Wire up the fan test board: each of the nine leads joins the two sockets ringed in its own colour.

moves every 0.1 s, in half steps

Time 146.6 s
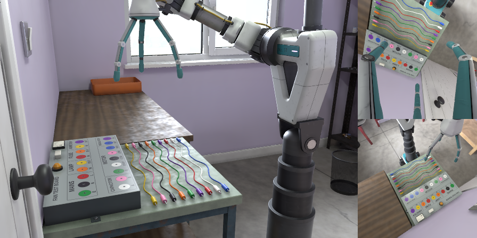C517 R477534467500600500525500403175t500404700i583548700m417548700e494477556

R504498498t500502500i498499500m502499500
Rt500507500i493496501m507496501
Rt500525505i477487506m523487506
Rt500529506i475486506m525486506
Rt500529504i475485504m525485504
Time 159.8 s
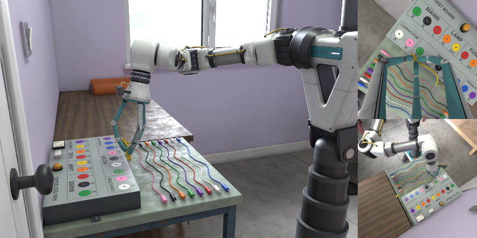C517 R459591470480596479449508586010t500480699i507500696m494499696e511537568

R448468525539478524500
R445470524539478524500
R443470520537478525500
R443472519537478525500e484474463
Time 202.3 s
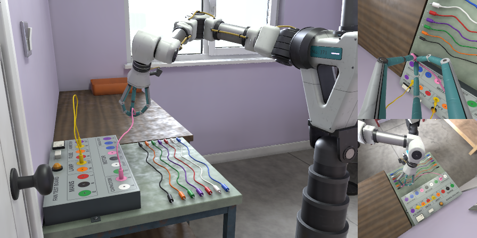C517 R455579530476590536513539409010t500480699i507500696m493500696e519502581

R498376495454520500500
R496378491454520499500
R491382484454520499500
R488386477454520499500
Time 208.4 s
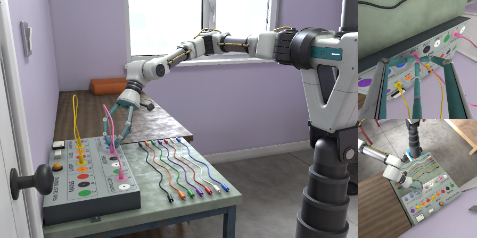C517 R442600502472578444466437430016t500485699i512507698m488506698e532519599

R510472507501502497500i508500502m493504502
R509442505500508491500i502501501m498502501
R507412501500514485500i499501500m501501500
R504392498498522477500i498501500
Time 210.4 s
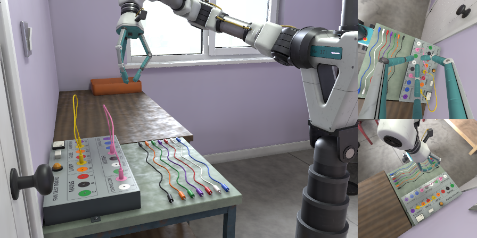C517 R464540480502587451400498491022t500483699i515509700m485508699e524492583

R572500420497534464500e487486475
R570508421497534464500e488490477
R570518421497534464500e489492479
R568532426497534464500
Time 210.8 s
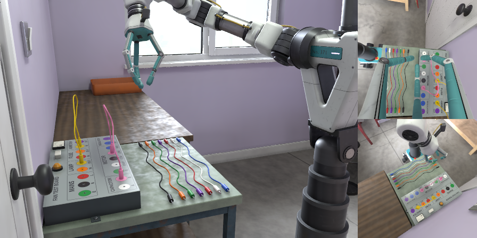C517 R475541468510585449402517510022t500483699i515509700m485508699e522489579

R565542430497534462500
R561556434497534462500
R553566442497534464500
R546580451497534464500e485524491
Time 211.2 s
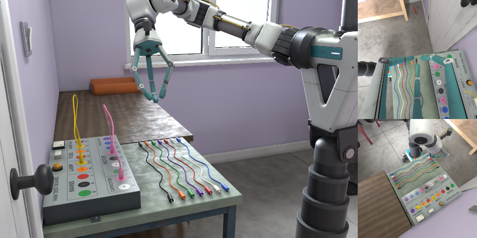C517 R484550458517582445411537527022t500483699i515509700m485508699e519490576

R539590459497534464500e486526493
R532596468497534464500
R524602476497534464500
R517604484497534464500
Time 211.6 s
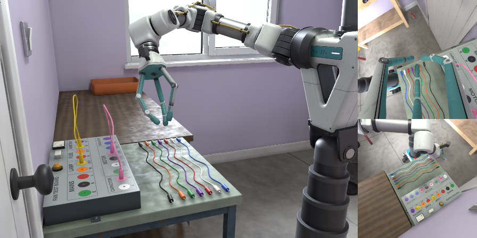C517 R489566452522577440427554542022t500483699i515509700m485508699e517494575

R512606488497534464500
R509606492497534464500e487550499
R508606494498534466500e487550499
R505608498498534466500e488552499
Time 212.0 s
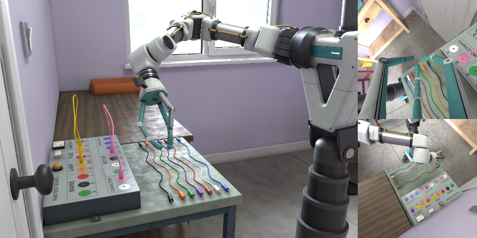C517 R490582450525571435448567553022t500483699i515509700m485508699e515502575

R505608498498534466500e488556499
R504610500497536464500e490560498
R504606498498534466500
R503598501500526474500
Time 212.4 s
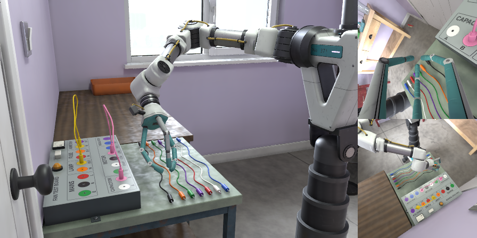C517 R491599450526565429472576559022t500483699i515509700m485508699e513510574

R504586500
R502560499
R502534499
R502512499
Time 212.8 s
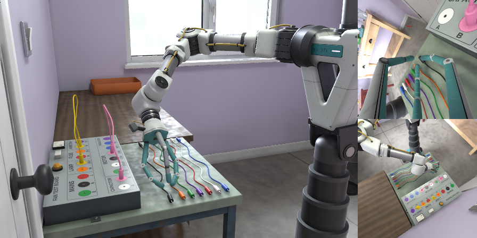C517 R491609450526564428478577560022t500483699i515509700m485508699e511517572

hold
hold
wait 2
R510516498500510500500
R514534498500518500500
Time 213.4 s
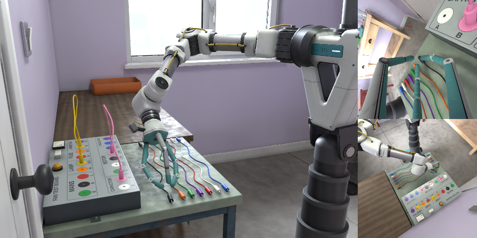C517 R491610450525564428479577561022t500483699i515509700m485508699e511517572

R514548498500518500500
R510546498
R505534498
hold
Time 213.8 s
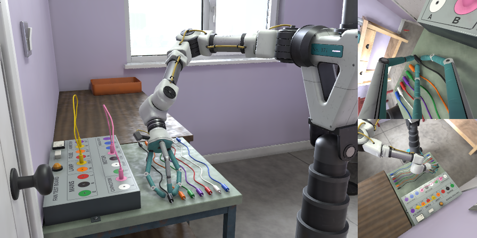C517 R492617450520564426484577562021t500483699i515507699m485507699e511519572

Ri500501500m500501500
hold
Ri500504501m500504501
hold
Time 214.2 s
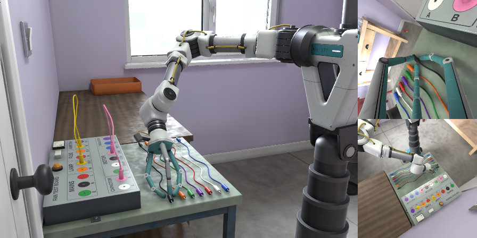C517 R492618450519564426484577562019t500483699i514505699m486505699e511520572

Rt500497500i476490490m524490490
hold
hold
Ri484499494m516499494
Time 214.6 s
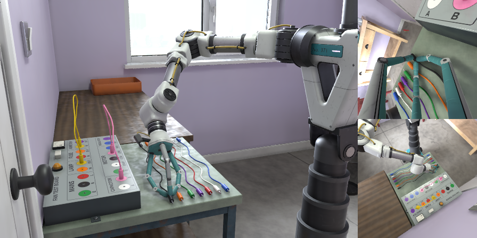C517 R492618450519564426484577562010t500480699i507499696m493499695e511520572

Rm515501495
hold
Rm516499494
hold
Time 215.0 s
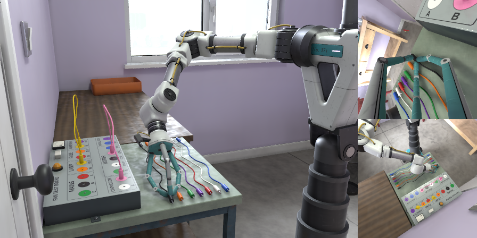C517 R492618450519564426484577562010t500480699i507500696m493500696e511520572

hold
hold
R500468504507496506500
R498440510515492513500
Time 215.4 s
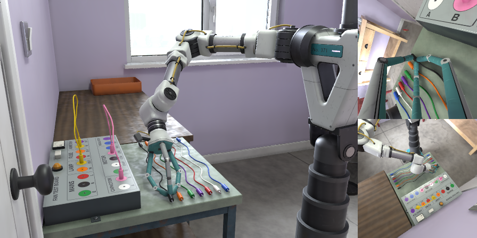C517 R492618450519565426483576563010t500480699i507500696m493500696e511519572

R496422515524488520500e501390487
R494424520531484526500e504386479
R490434526534482529500e507402482
R486440532537482530500e511426491
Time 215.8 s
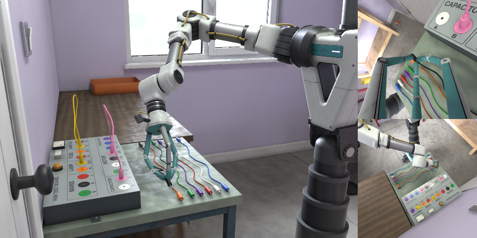C517 R490606454515578440467561572010t500480699i507500696m493500696e512502569

R483446536537482530500e512446497
R477450538537482530500e511460500
R474454540537482530500e508470499
R474456540537482530500e506478499
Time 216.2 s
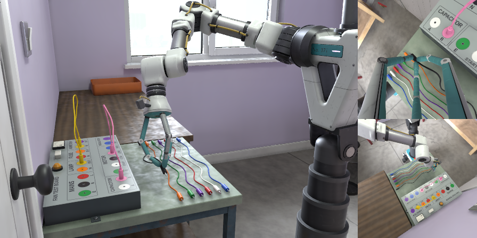C517 R485599462507591458451540578010t500480699i507500696m493500696e513493568

R474458540537482530500e503486497
R471460539535482530500e500494496
R467462539535482530500e499494492
R466466537535480530500e498486486
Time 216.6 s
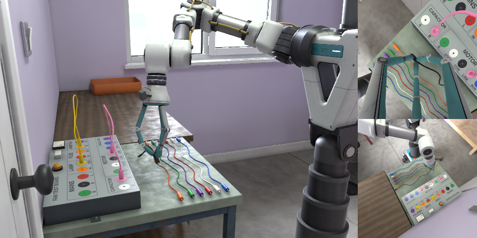C517 R480595469496597474440518578010t500480699i507500696m493500696e514491568

R463466536537480530500e497480477
R462468534537482530500e494486476
R462468532537482530500e492494477
R461470530535482530500
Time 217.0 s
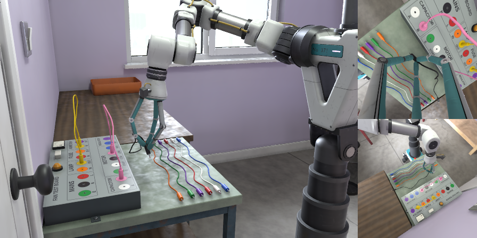C517 R472589477480598495431490571010t500480699i507500696m493500696e513489564

R458470529535482530500
R457470527538482531500e492490471
R455470526538482531500e488502473
R455472522537482530500e486506469
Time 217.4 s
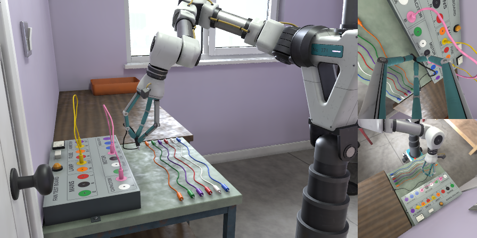C517 R464585483464593511428465559010t500480699i507500696m493500696e512487559

R452474521535482530500e486514473
R451474517537480530500e484520474
R449476514537480530500e484520474
R448478510534482529500e483524472
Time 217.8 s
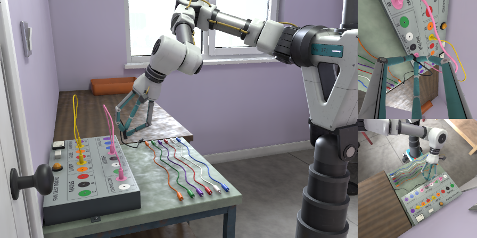C517 R456581486450584522429446545010t500480699i507500696m493500696e509489554

R450496506526488524500e482538479
R453512503515492515500e484542489
R466532502e487540495
R483542501
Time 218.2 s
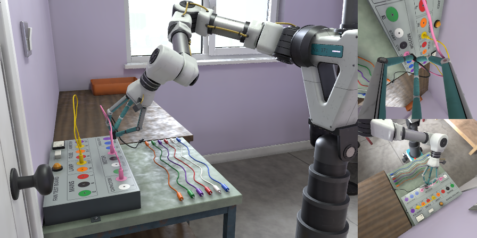C517 R447581488441576528432435534010t500480699i507500696m493500696e507494551

R496548500
R502546499e491544500
R502534499e491542504
R504520498e496538511
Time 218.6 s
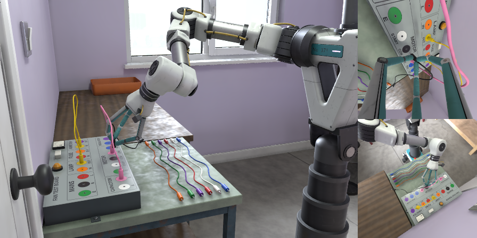C517 R446589488441575529432434534010t500480699i507500696m493500696e505500551

Re497526508
R504500498
hold
hold
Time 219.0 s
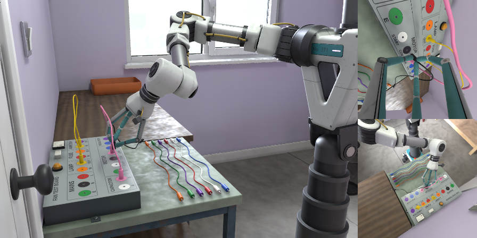C517 R446590488441575528433434534010t500480699i507500696m493500696e505503551

hold
hold
R502498499
hold
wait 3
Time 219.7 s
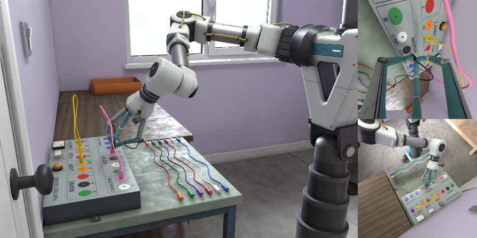C517 R446590488441575528433434534010t500480699i507500696m493500696e505503551

R504510498503500503500
R504522498506500504500
R504526498506500504500
R501522497
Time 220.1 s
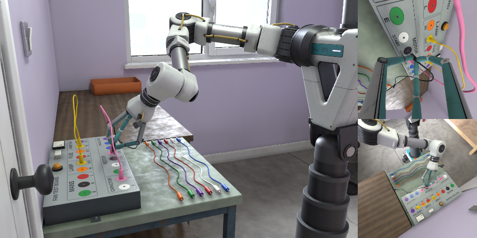C517 R446592488440574530433433533010t500480699i507500696m493500696e504505550

R502516499
R504514498
R504512498
R505514498
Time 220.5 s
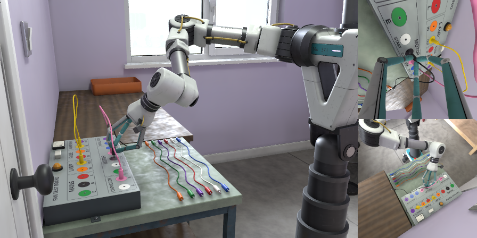C517 R446596488439573530434432532010t500480699i507500696m493500696e504507549

R505514498
R506518499
R506520499
R506522499
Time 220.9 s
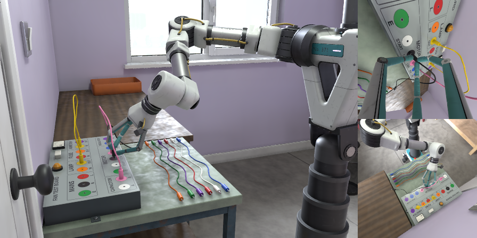C517 R447598487439573530434432532011t500480699i507503696m493502696e503508548

R506522499
R508524499
R509528500
R509530500
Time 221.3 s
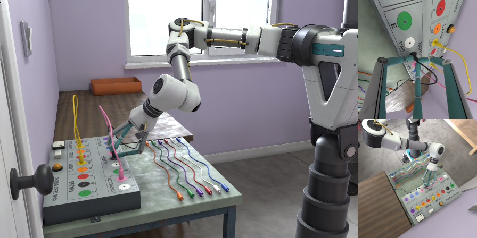C517 R447599487438573530435431532014t500480699i507507696m493507696e503509548

R510534502m516491493
R510536502m516491493e496528502
R509528500e497526503
Re498524505
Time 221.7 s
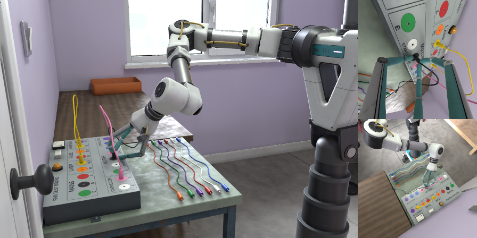C517 R448601487438572530435431532019t500480699i507512696m493512696e503512547

hold
hold
hold
R503510503i508496503m492497503
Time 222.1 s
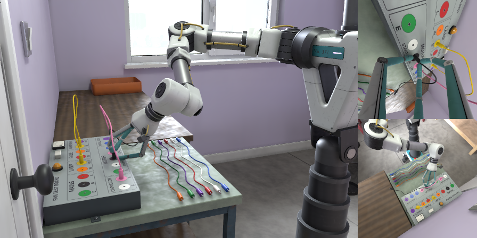C517 R448601486438572530435431532020t500480699i507512696m492512696e503513548

R503498501t500507498i500491500m500492500
R503494501i499491500
R500486500t500506499i494492498m505495499
R509476496t500505499i493496498m506497499
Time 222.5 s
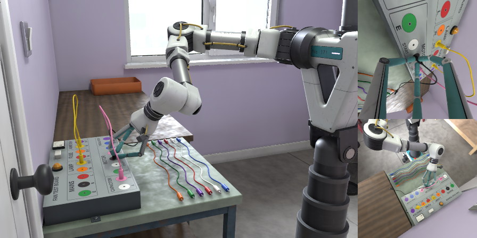C517 R448601487439573530434432532009t500488698i509503697m491504697e503512548

R513466494502500499500t500496502i506505502m494505503
R511434495503496492500t500495502i507507503m492506503e507460512
R507398497504490483500i508507503
R502368499506484473500i502502501m498501501
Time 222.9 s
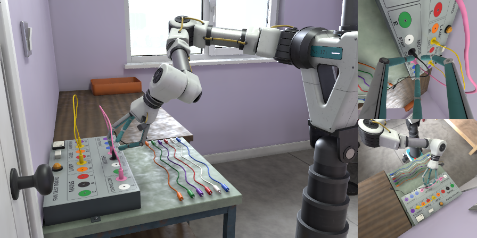C517 R449593486441575530431434530022t500484699i515509700m485509700e504507550

R501356502506478464500i499499500m501499500e526416534
R499354507508476459500e527418527
R499354512508476459500e528424523
R501356522510476458500e528430518
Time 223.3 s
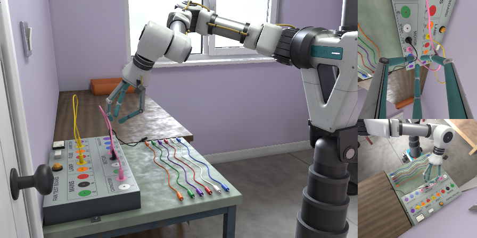C517 R450569487456586527415451516021t500484699i514508700m485508700e508494554

R504358533510476458500
R505368552510474458500
R510380572510474458500
R511402594507474457500
